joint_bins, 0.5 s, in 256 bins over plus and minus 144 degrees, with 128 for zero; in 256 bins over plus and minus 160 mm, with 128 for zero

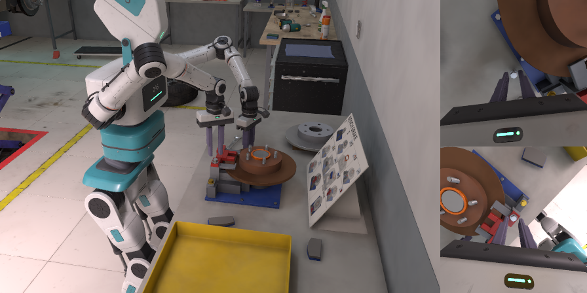R joints 136 11 -130 105 -46 59 119, 400 -52 168, 0 0 -100, -82 -58 0, 28. L joints 110 36 -127 99 -76 64 36, 474 200 56, 0 0 -100, -32 -95 0, 28. Torso joints 356. Base. Camera 797 -1351 909, -25 85 -47, 96 28 0

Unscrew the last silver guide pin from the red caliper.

127 127 128 128 127 127 129 56 129 129 129 128 129 130 127 55 128 128 128 128
